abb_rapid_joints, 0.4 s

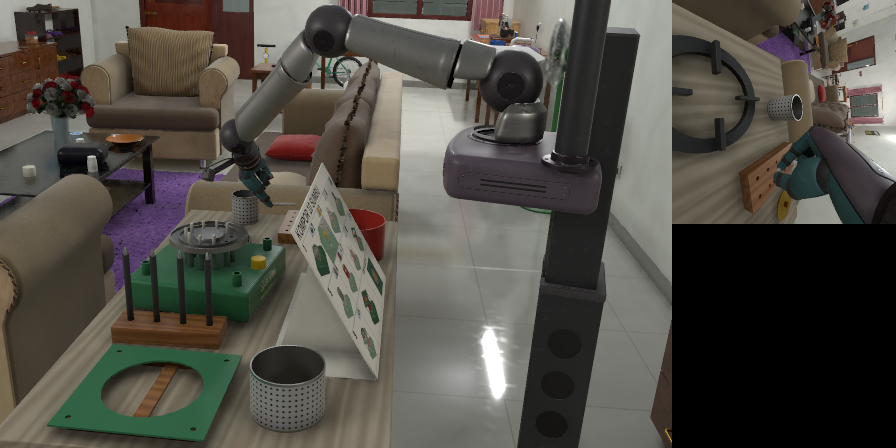R joints -5 78 -19 60 -34 47 60, 630 -179 109, -47 -29 -83, 67 -74 -12, 0, tips 15 39 125, 16 56 126, 6 45 64, -10 42 57, -22 42 52. Torso joints 858. Base. Camera -37 1343 666, 29 -89 -35, -95 -31 3
MoveAbsJ [-5.3,77.8,-19.0,60.0,-33.6,47.2,60.4], vmax, fine, tool0;
g_MoveTo 0.0;
Set_thumb [15.0,38.8,124.6];
Set_index [16.0,55.8,125.9];
Set_middle [6.4,45.0,64.2];
Set_ring [-10.1,42.1,57.4];
Set_little [-21.9,41.6,52.0];
Set_torso [858.2];
Set_base [0.0,0.0,0.0];

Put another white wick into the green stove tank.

MoveAbsJ [0.5,64.8,-7.7,73.9,-31.9,34.1,45.5], vmax, fine, tool0;
g_MoveTo 0.4;
Set_thumb [16.1,47.8,121.9];
Set_index [17.6,47.6,122.9];
Set_middle [6.4,45.0,64.0];
Set_ring [-10.4,41.5,58.0];
Set_little [-21.4,41.1,52.5];
Set_base [0.0,-0.1,0.0];
